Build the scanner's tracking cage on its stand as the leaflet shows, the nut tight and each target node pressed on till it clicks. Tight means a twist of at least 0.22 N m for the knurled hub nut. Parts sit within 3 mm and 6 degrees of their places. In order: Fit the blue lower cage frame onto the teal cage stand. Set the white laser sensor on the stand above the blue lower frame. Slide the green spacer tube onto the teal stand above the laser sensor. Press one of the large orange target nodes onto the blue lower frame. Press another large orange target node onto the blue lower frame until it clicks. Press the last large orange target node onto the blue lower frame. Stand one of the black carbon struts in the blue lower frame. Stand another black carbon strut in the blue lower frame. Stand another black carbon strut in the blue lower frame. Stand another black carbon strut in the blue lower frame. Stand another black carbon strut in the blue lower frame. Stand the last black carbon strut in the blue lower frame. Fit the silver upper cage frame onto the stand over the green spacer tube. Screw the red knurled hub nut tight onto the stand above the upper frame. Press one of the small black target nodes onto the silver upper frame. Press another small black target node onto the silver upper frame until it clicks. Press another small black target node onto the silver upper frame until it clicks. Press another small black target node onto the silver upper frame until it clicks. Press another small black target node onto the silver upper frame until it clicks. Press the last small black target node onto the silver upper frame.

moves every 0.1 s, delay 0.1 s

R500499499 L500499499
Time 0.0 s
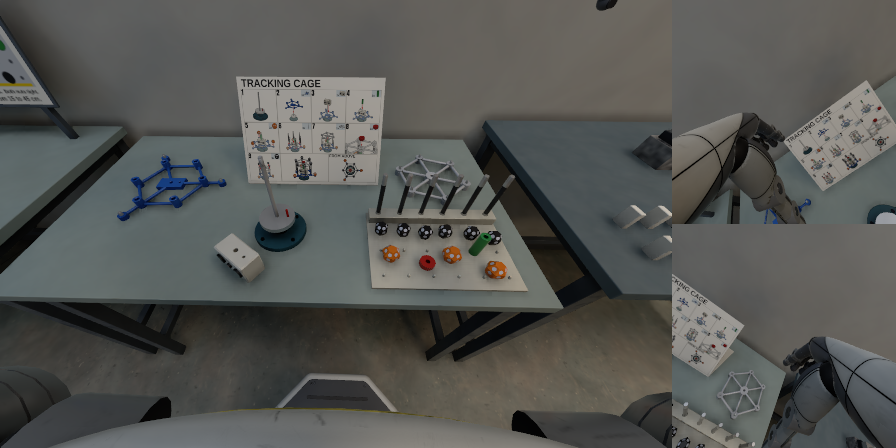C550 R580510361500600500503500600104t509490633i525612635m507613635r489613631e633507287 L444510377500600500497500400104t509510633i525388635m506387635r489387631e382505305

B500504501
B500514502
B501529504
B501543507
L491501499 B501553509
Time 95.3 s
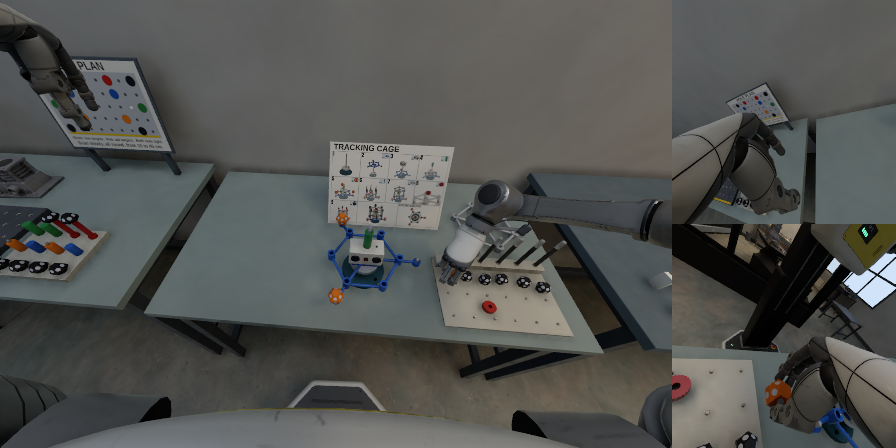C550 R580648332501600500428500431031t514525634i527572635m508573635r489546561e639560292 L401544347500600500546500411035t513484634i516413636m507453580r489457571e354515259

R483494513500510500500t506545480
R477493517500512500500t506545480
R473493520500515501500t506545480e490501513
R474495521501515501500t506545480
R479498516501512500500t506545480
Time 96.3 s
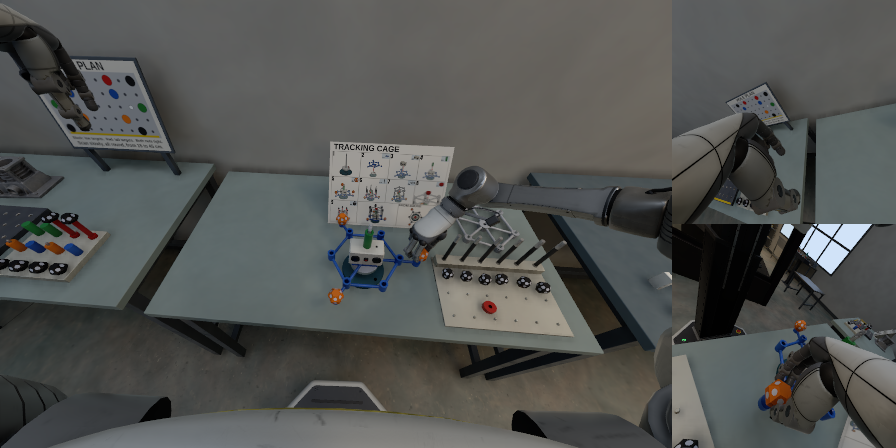C550 R564647345499600499409499458031t514525634i526573636m508573635r489547560e633562299 L401544347500600500546500411035t513484634i516413636m507453580r489457571e354515258

R500500499501500500500t506545480
Rt506545480
Rt506545480
R500501498t506545480
R500504498501502498500t506545480
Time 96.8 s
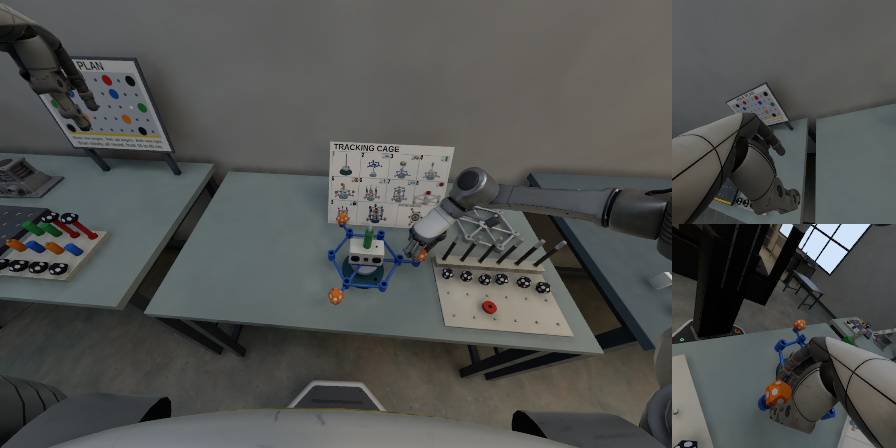C550 R564647345499600500409499458031t514526634i525573636m507573635r489547560e633562299 L401544347500600500546500411035t513484634i516413636m507453580r489457571e354515258

R500507498t506545480
R500509498t506545480
R500510499t506545480
R500509499t506545480
R500508499t506545480
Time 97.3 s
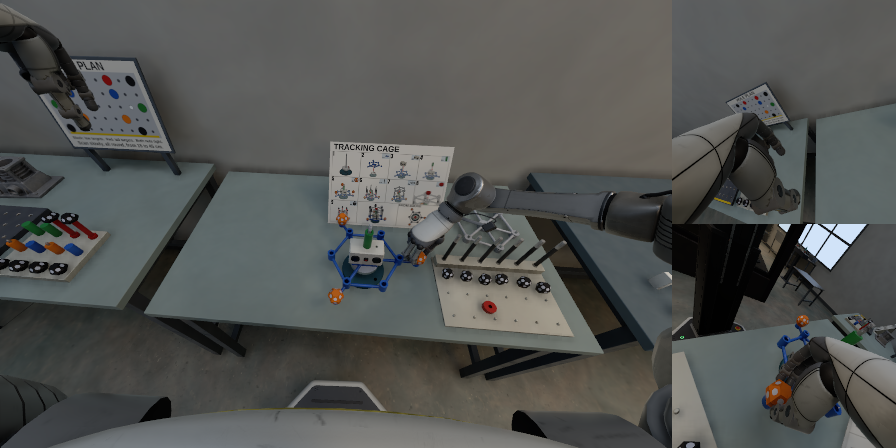C550 R564651345501600500409501459031t514526634i525573636m507573635r489547560e633564299 L401544347500600500546500411035t513484634i516413636m507453580r489457571e354515258

R500509499t506545480
R500511499t506545480
R500511499t506545481
R500509499t506545480
R500510499t506545481
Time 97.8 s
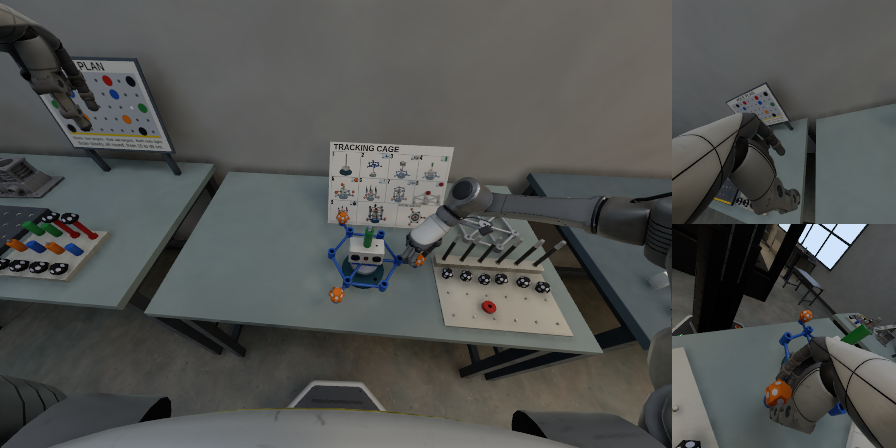C550 R564654346501600501409501459031t514525634i525572635m507572634r489547560e632566300 L401544347500600500546500411035t513484634i516413636m507453580r489457571e354515259

R500509499500500499500t506546480
Rt506546480
R501509499t506546480
Rt506547480
Rt506547480
R501506499t502525494i499489497m499490497
R501501499t500499500i500499500m500499500
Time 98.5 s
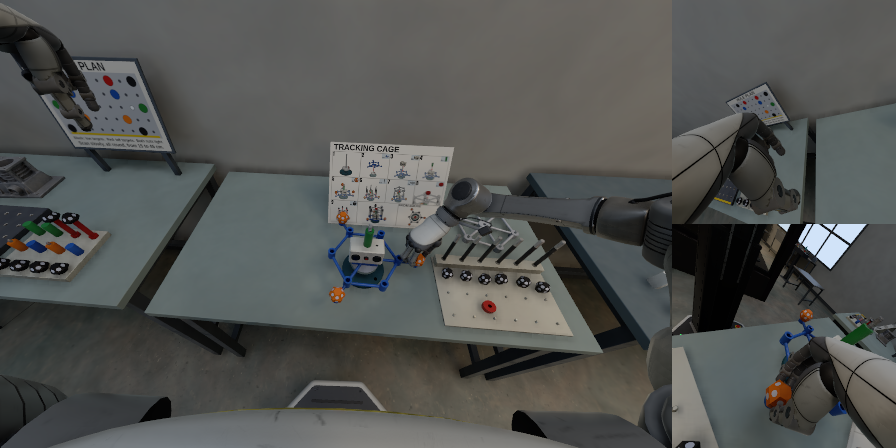C550 R564654346501600501409501459032t514523634i525571635m507571634r489547560e632566301 L401544348500600500546500411035t513484634i516413636m507453580r489457571e354515260

R501497499i500501500m500501500
R501494499
R501493498t500501500i500501500
R501493498t500500499i500501500m500500499
Rt499496499i500505500m500504500r500500501
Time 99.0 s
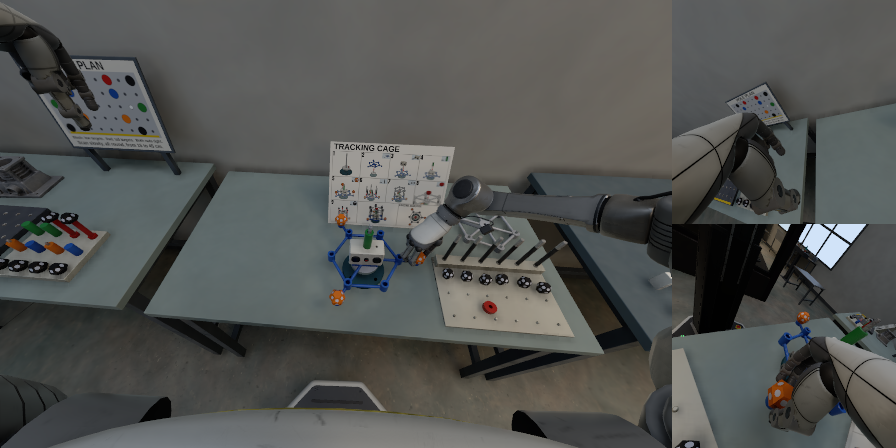C550 R564652345502600500409502459037t514521634i525573635m507574634r489547560e633564299 L401544347500600500546500411035t513484634i516413636m507453580r489457571e354515258

Rt499494499i500510500m500510500r500498505
Rt499495500i500510500m500512501r500499505
Rt500498500m500507501r500499506
Rt500501501m500502501r500499505
R501499500t501506501i500496501m500496501r500498506
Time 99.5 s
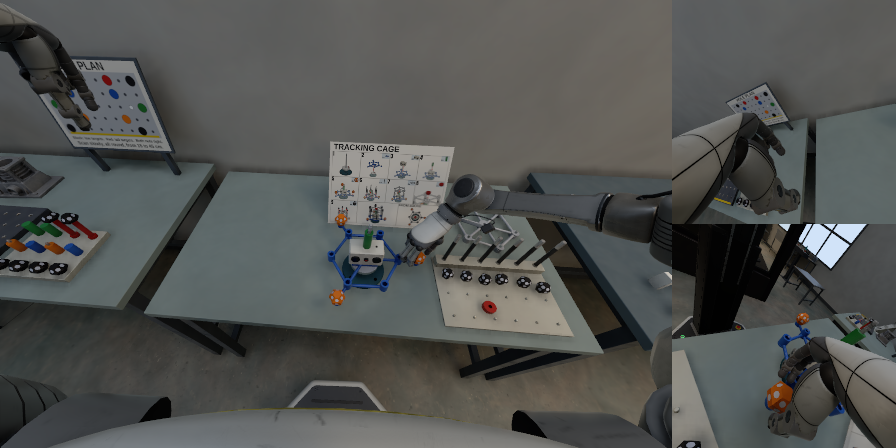C550 R564652345502600500409502459054t513515633i525584635m507585635r489545567e633564299 L401544347500600500546500411035t513484634i516413636m507453580r489457571e354515258

R501499501
R501499501t501505500i500495500m500495500
R500500499500501500500t501504500i500494500m500494500
R500499498500502500500t501504500i500494500m500494500
R500499496500502500500t501504500i500495500m500495500
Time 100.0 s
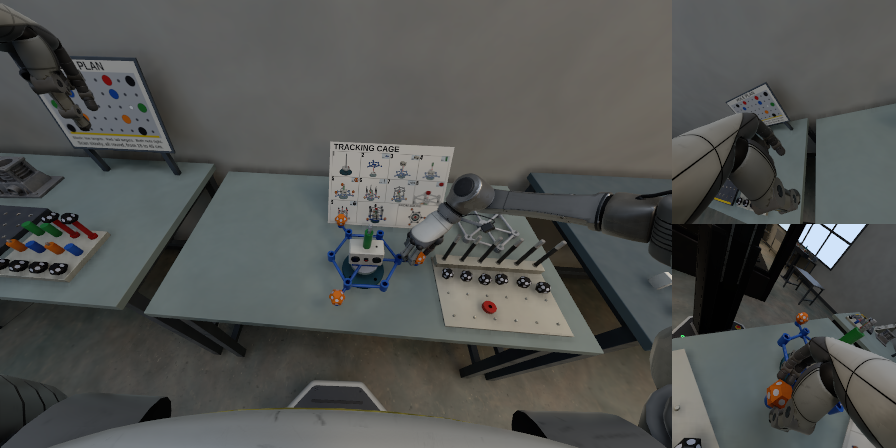C550 R564652345502600500408502460039t514522634i526577636m507578636r489544572e633564299 L401544347500600500546500411035t513484634i516413636m507453580r489457571e354515258

R500499496500502500500t500499500i500494500m500494500
Ri500497500m500499500
Rt500506499i500498499m500498499r500500499
Rt501511499i500498499m500498499r500500497
Rt501510499m500497499
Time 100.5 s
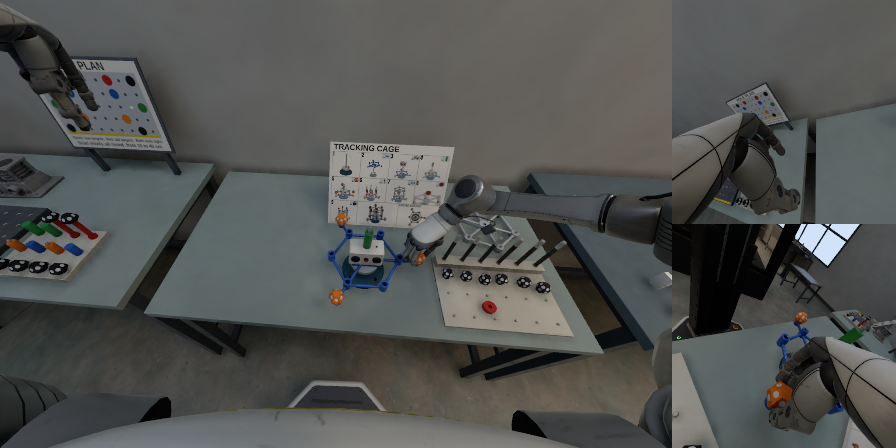C550 R564652345502600500407502462035t514523634i526574636m507575636r489544571e633564299 L401544347500600500546500411035t513484634i516413636m507453580r489457571e354515258

Ri499496499r500500497
Rt501508498i499495499m500496498r500500497
Rt501508498r500500497
R500500498t501508499r500500497
R500499497500501500500
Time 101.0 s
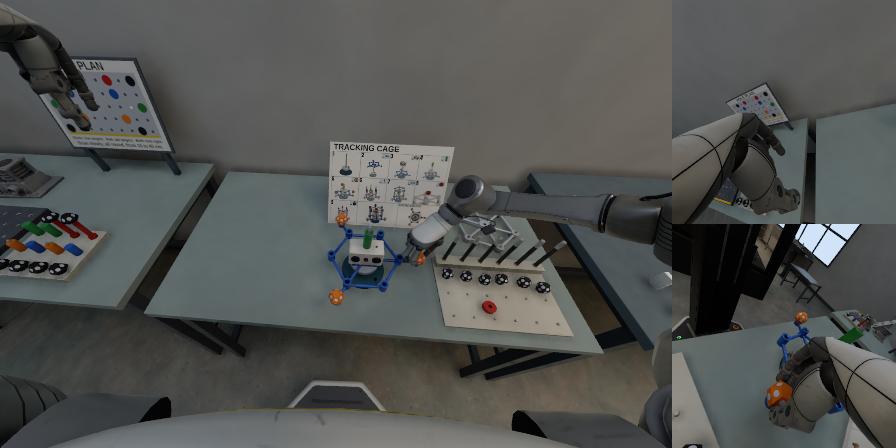C550 R564652345502600500407502462034t514524634i525574635m507575635r489544566e633564299 L401544347500600500546500411035t513484634i516413636m507453580r489457571e354515258

Rt501508499i500496499m500496499r500501497
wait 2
Rt500504500i500498500m500498500
Rt500499500i499500500m500500499r500499501
Rm500501500
Ri500501500
Rt500499500i500501500m500501500
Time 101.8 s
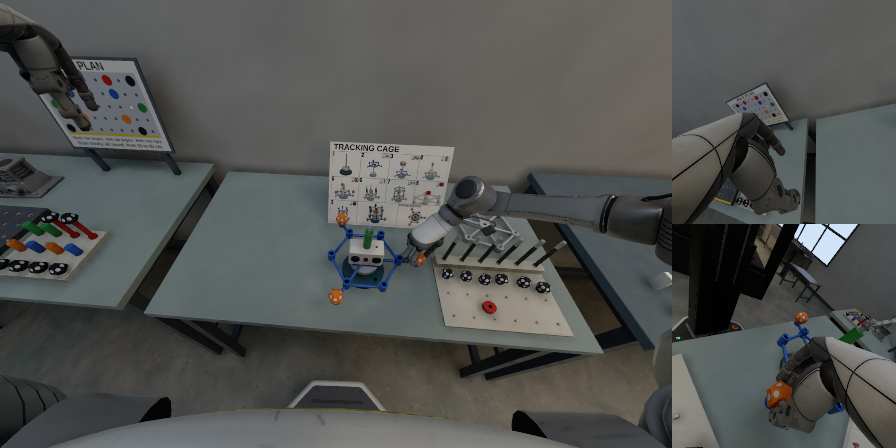C550 R564652344502600500407502463038t514522634i525575636m507576635r489544563e634564298 L401544347500600500546500411035t513484634i516413636m507453580r489457571e354515258

Ri500502500m500502500
Rt499495500i500505500m500505500r500500501
Rt500497500i500506500m500505500r500500504
Rt500499500r500500506
Rr500500505
Rr500500503
Rr500500502
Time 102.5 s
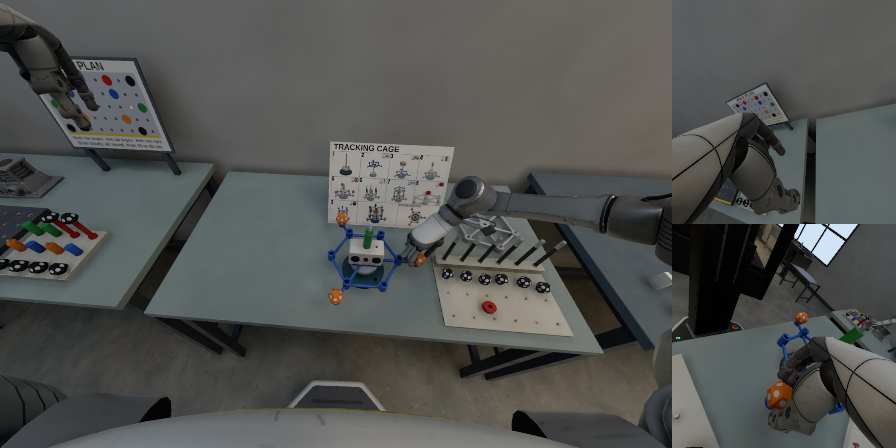C550 R564652344502600500407502463046t513519634i525581636m507582635r489543570e634564298 L401544347500600500546500411035t513484634i516413636m507453580r489457571e354515258

hold
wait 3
R501491499
R503482500
R508470502
R515463504500500501500
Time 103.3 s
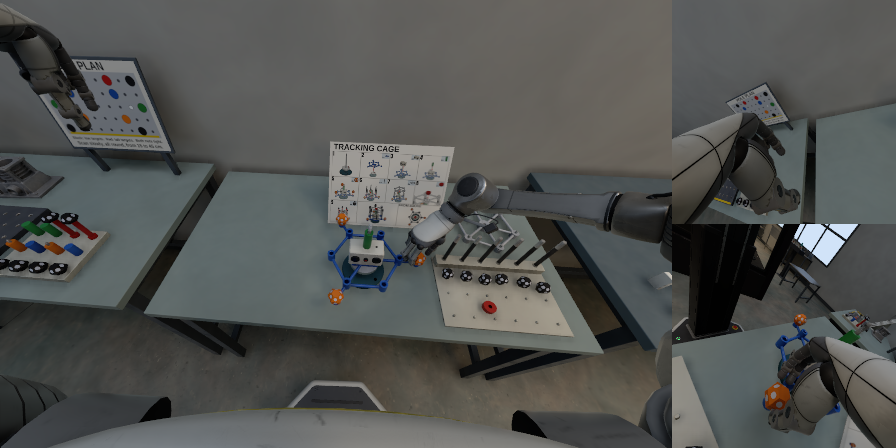C550 R565647344502600500407502463046t513519634i525581636m507582635r489543571e635560297 L401544347500600500546500411035t513484634i516413636m507453580r489457571e354515258

R523463507500499501500
R528469508499498501500
R526477508
R522485507500499500500
R520489506500499500500
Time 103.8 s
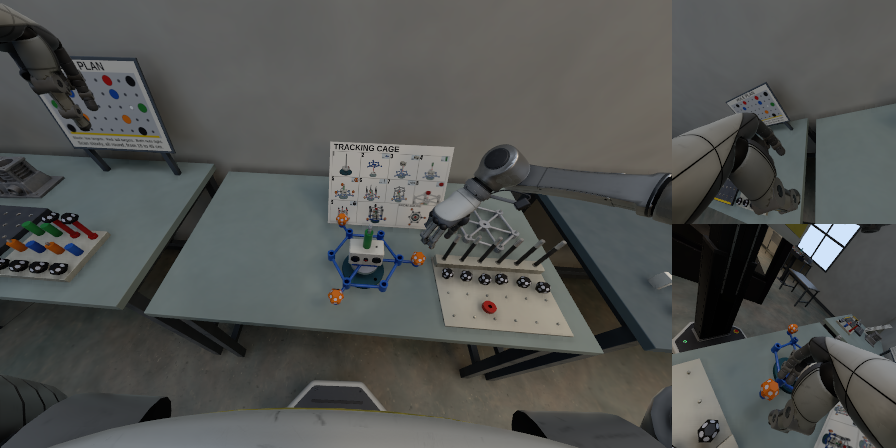C550 R576631348500600500408500461046t513519634i525581636m507582635r489543571e639553293 L401544347500600500546500411035t513484634i516413636m507453580r489457571e354515259

R522489507500498500500
R526488508
R528489509499499500500
R523495507499499500500
R514501504
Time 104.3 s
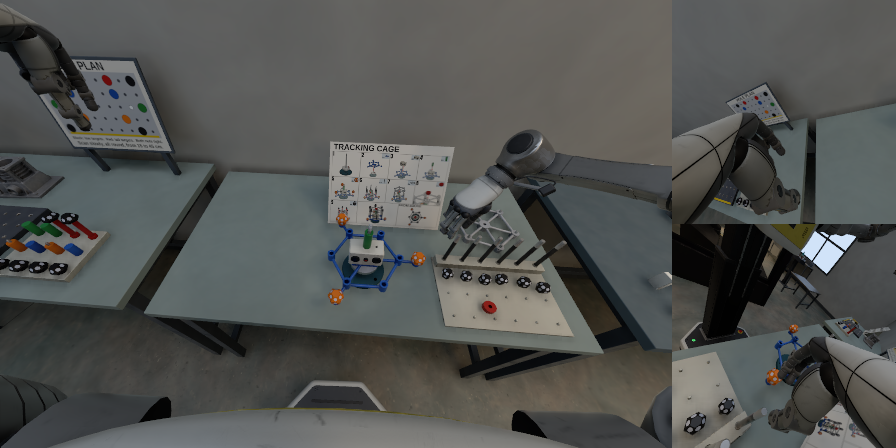C550 R589626353499600500409499459046t513519634i525581636m507582635r489543571e640551292 L401544347500600500546500411035t513484634i516413636m507453580r489457571e354515258

R506503501
R502502500
hold
hold
hold
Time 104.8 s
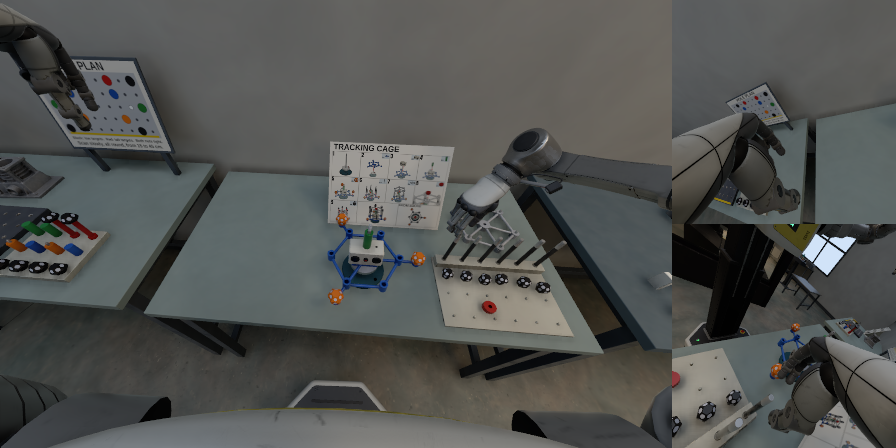C550 R591627354500600499409499459046t513519635i525581636m507582635r489543571e639552292 L401544347500600500546500411035t513484634i516413636m507453580r489457571e354515258

R500506498501499500500t501505500i500496500m500497500
R500513498t501506500i500494500m500493500
R500518498t501506500i500494500m500495500
R501519498t501505500i500494500m500495500
R500516498t500502500i500498500m500499500
R500511498501500499500t500505499i500497500m500497500
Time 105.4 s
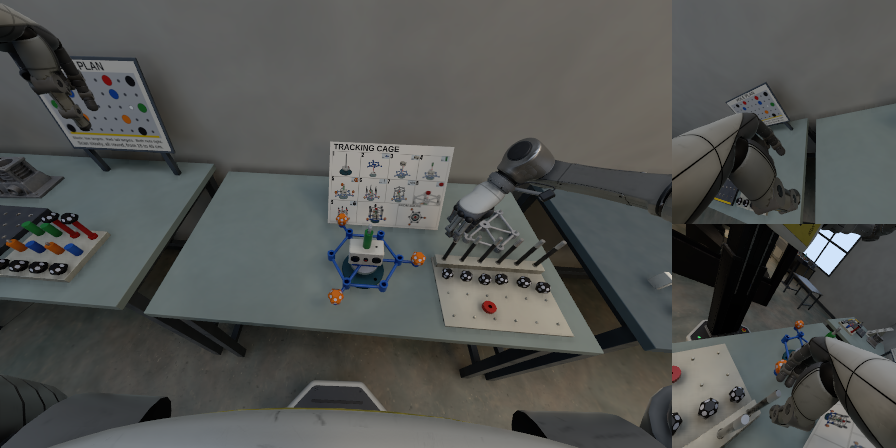C550 R591635353500600500409499458031t515527635i525573636m507575635r489543571e639556293 L401544347500600500546500411035t513484634i516413636m507453580r489457571e354515258

R500505499t500502500m500499500
R500502499t500502500
Rt500506499i500496499m499497499r500500499
Rt500501500i501500500m500499500r500500501
Rt500499500i500501500r500500501
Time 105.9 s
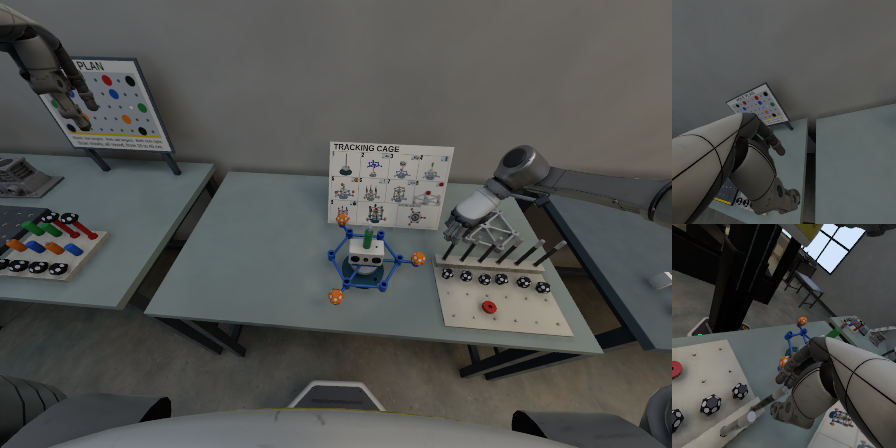C550 R591638353500600501409501458023t516532634i525570635m507572635r489543571e639557293 L401544347500600500546500411035t513484634i516413636m507453580r489457571e354515258

Ri500502500
Rt501505500i500497500m500497500
Rt501504501i500494499m499495498
Rt501504500m499495498
Rt501506500i500495499m500495498
Rt501507499i500495498m500496498
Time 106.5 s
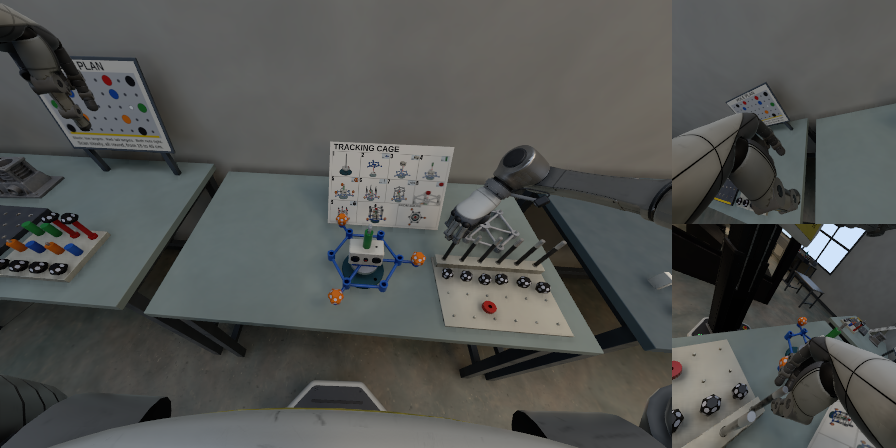C550 R591638353500600501409501458015t516535635i525566635m506567633r489543572e639557293 L401544347500600500546500411035t513484634i516413636m507453580r489457571e354515258

Rt501506499i499495498m500496498
Rt501507499i499495498m500496499
Rt501506499
Rt501506499m500497500
Rt501508498i500497500m500497499
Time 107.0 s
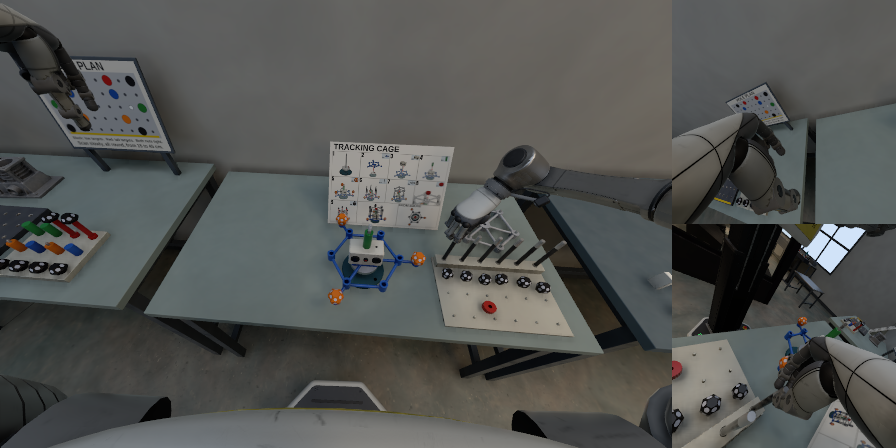C550 R591638353500600501409501458004t517542634i525561633m507562632r489543572e639557293 L401544347500600500546500411035t513484634i516413636m507453580r489457571e354515258

Rt502509498
Rt502510497
Rt502510497i498495498
R500499499t502508498i498496499
R500492499t502509497
R500484499i499497499
R500478499
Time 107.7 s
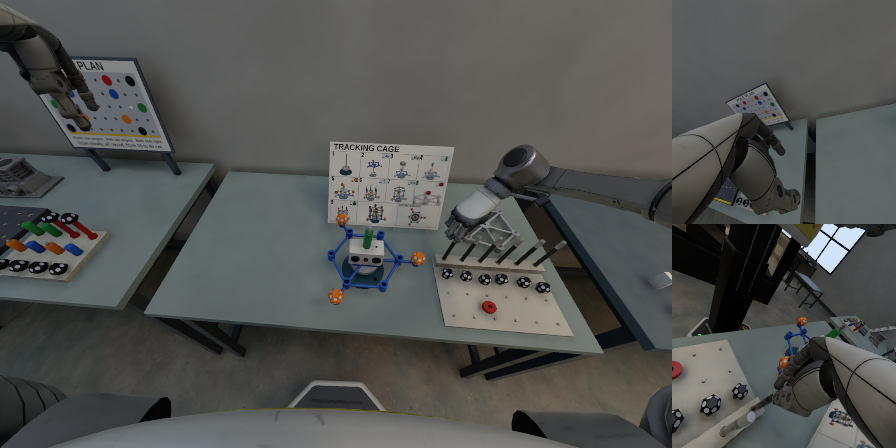C550 R591636353500600501409501458003t517543634i525561634m507563633r489543572e639555292 L401544347500600500546500411035t513484634i516413636m507453580r489457571e354515258

R497475499t502510497e500487502
R488471501e498485506
R477469505
R463471508
R455474510
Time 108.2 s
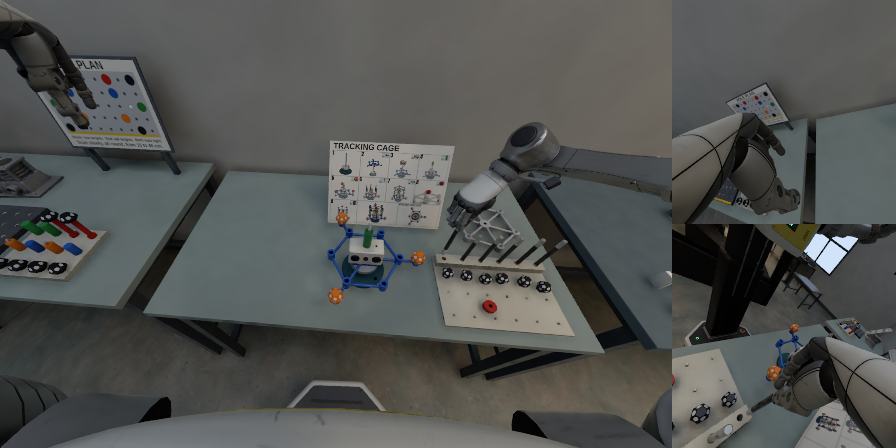C550 R585621355501600501409501458003t517543634i525561634m507564633r489543572e637547295 L401543347500600500546500411035t513484634i516413636m507453580r489457571e354515259

R458481508
R465487507
R472491505
R474491504
R466490504
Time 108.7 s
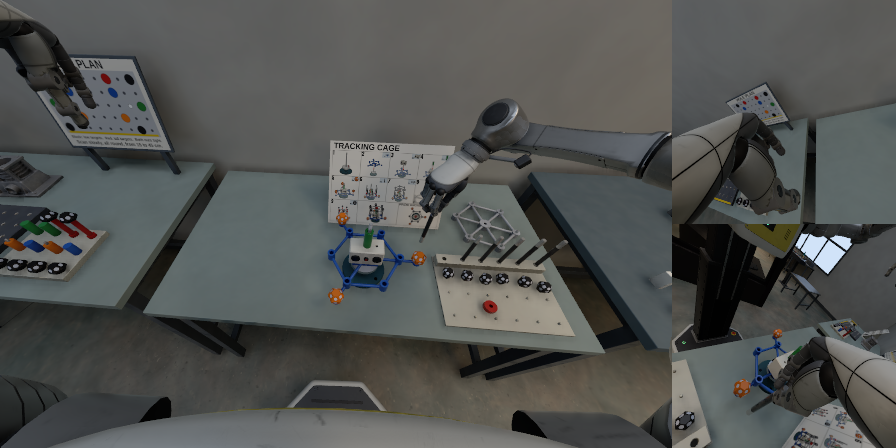C550 R566613359501600500409501458003t517544634i525562634m507564633r489543572e631546304 L401543347500600500546500411035t513484634i516413636m507453580r489457571e354515258

R456487505
R449485503
R446484500
R445483496
R446483493
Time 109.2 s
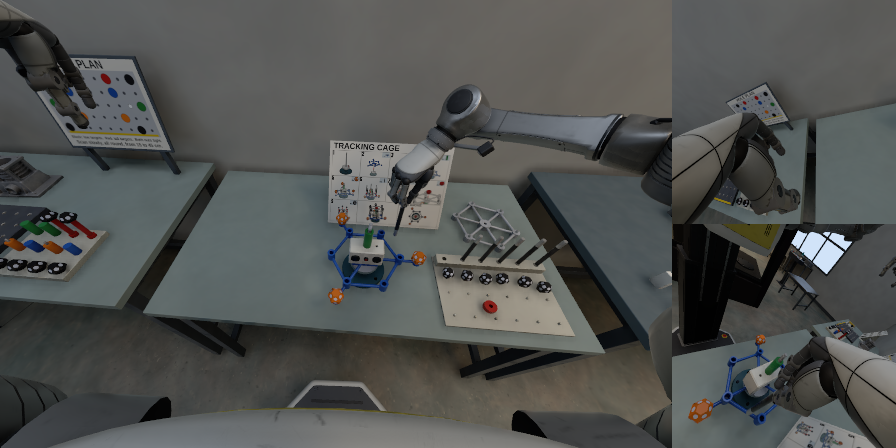C550 R542607361501600500409501458003t517544634i525562634m507564633r489543572e618544315 L401543347500600500546500411035t513484634i516413636m507453580r489457571e354515258

R453485490500500500500e474491518
R461488490e478490514
R470490491e483492510
R476494491e486498508
R472493490e484498509
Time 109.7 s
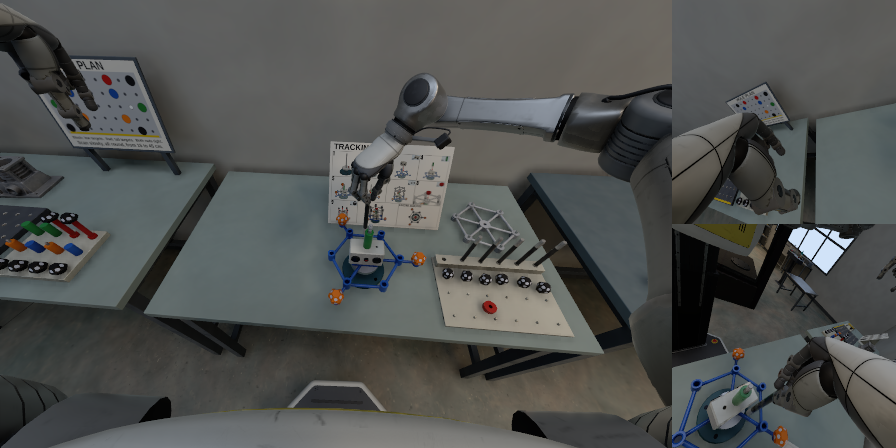C550 R520601357502600500409502458003t517544634i525562634m507564633r489543572e608539321 L401543347500600500546500411035t513484634i516413636m507453580r489457571e354515258

R464495488e478500512
R460503487
R462513487
R471524489501501500500
R482529493
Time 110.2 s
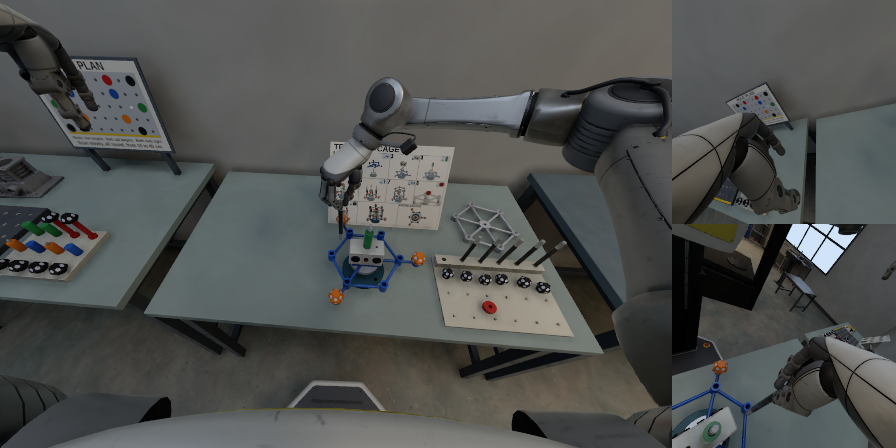C550 R502604352502600500409502458003t517544634i525562634m507564633r489543572e596542327 L401544347500600500546500411035t513484634i516413636m507453580r489457571e354515258

R493527496
R499519497
R501510498
R501505498
hold
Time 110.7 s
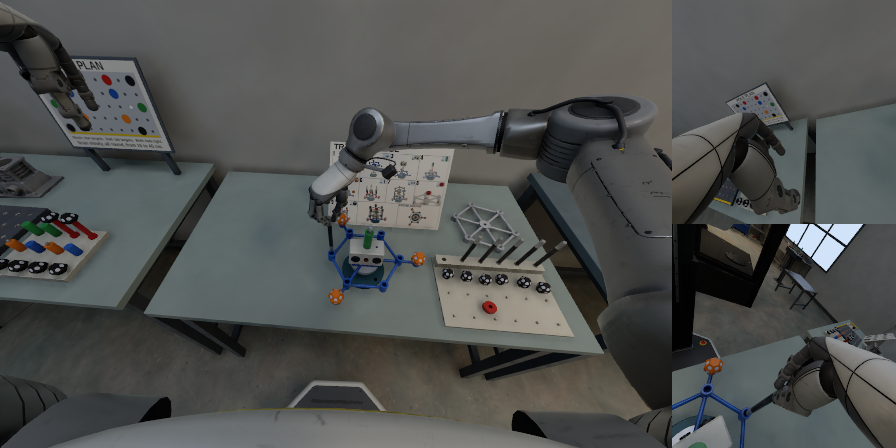C550 R498615351502600501409502459003t517544634i525562634m507564633r489543572e594547328 L401544347500600500546500411035t513484634i516413636m507453580r489457571e354515258

hold
hold
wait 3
R502499499
hold
hold
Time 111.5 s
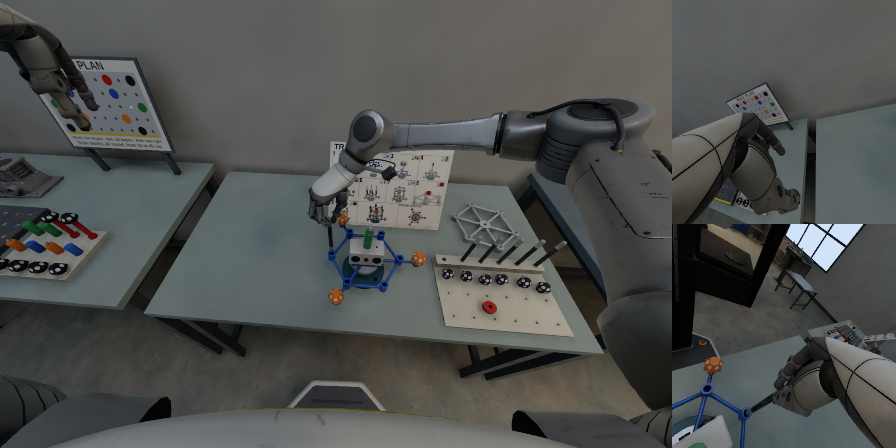C550 R498615351502600501409502459003t517544634i525562634m507564633r489543572e595547328 L401544347500600500546500411035t513484634i516413636m507453580r489457571e354515258

hold
R503502498500500501500
R505505497500500503500
R505508497
R503509498
R501510499
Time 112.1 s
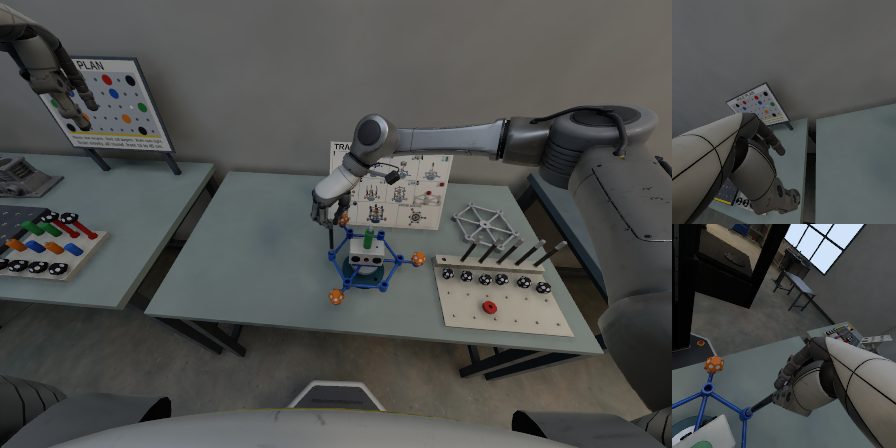C550 R500618350499600501409499459003t517544634i525562634m507564633r489543572e596550327 L401544347500600500546500411035t513484634i516413636m507453580r489457571e354515258

R500511499
R501510499
R501509499
R501506499
R501503499
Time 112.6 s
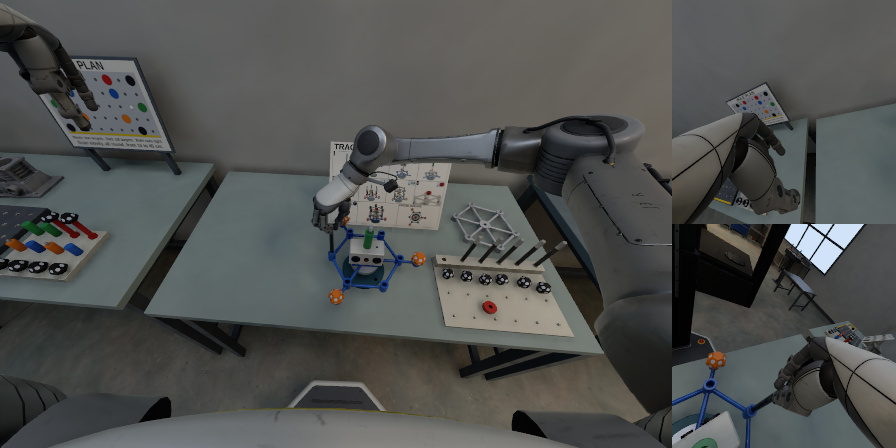C550 R499623350499600501409499459003t517544634i525562634m507564633r489543572e596553327 L401544347500600500546500411035t513484634i516413636m507453580r489457571e354515258

hold
hold
hold
hold
hold
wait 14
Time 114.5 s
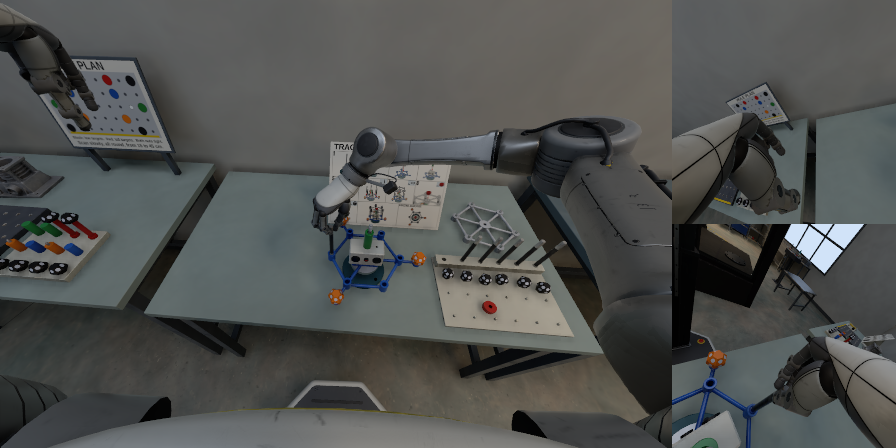C550 R499623350499600501409499459003t517544634i525561634m507564633r489543572e596554328 L401544347500600500546500411035t513484634i516413636m507453580r489457571e354515258

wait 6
Rt502509498
Rt501504499i500498500m500498500
Rt500500499i500501500m500501500
Rt500499500
R501500499i500501500m500501500
Rt500499500i500501500m500501500
Rt500498500i500502500m500502500
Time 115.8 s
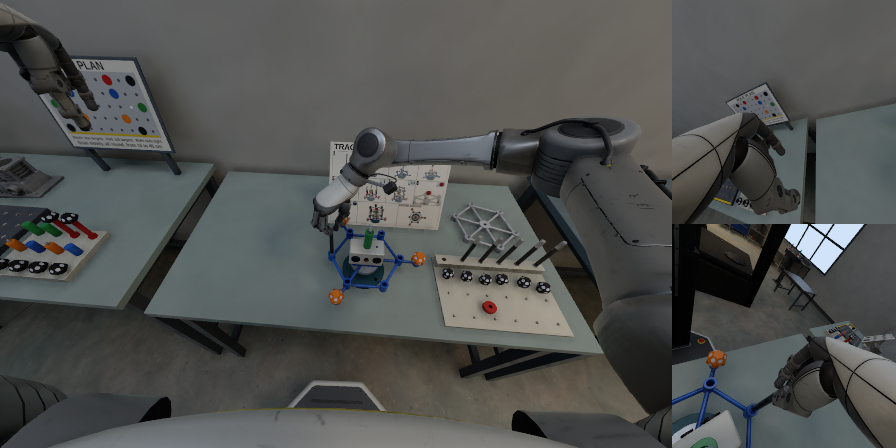C550 R499623350499600501409499459006t517542635i525563634m507565633r489543572e596554327 L401544347500600500546500411035t513484634i516413636m507453580r489457571e354515258

Rt499493499i500507500m500507500
Rt498488500i500510501m500510502
hold
Rt499494500i501503501
R501498499m500500501
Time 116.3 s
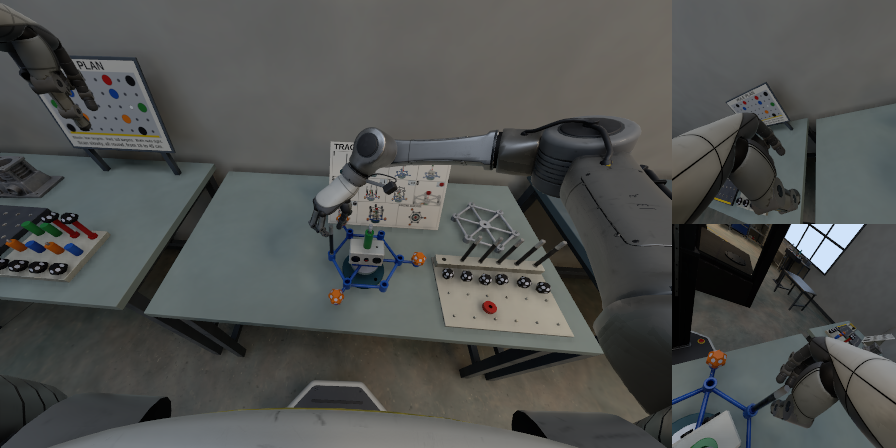C550 R499623350499600501409499459028t515530634i525573635m507575635r489543572e596554328 L401544347500600500546500411035t513484634i516413636m507453580r489457571e354515258

R502490498i500498500
R503480498i500499500m500498500
R507467499m500498500
R514459499m500497500
R526460500
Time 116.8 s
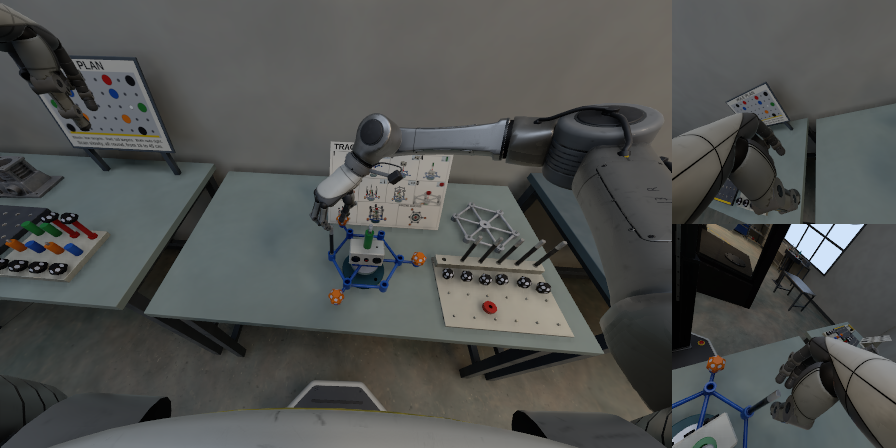C550 R502611350499600501409499459027t515529634i526572635m507573635r489543572e599546326 L401544347500600500546500411035t513484634i516413636m507453580r489457571e354515258

R538469500
R549482500
R556495500
R559506500
R558512500
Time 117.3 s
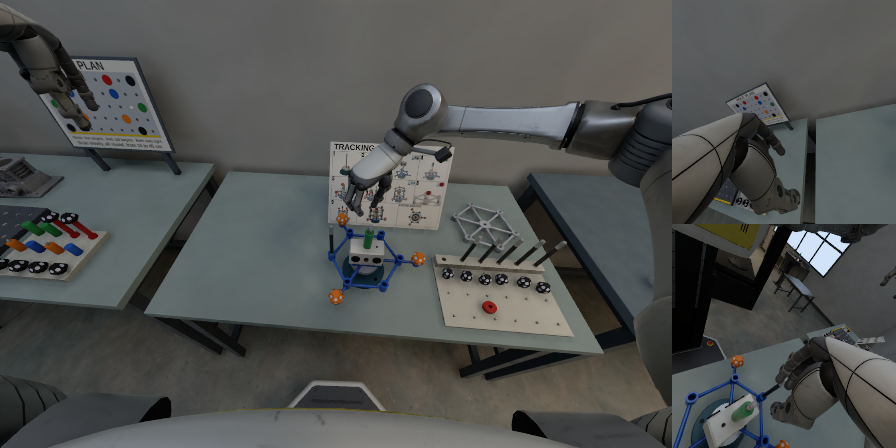C550 R526604351498600501409499459026t515529634i526572635m507572635r489543572e617542316 L401544347500600500546500411035t513484634i516413636m507453580r489457571e354515258

R557515500
R557516500499500499500
R557517500
R558517500
R558517500
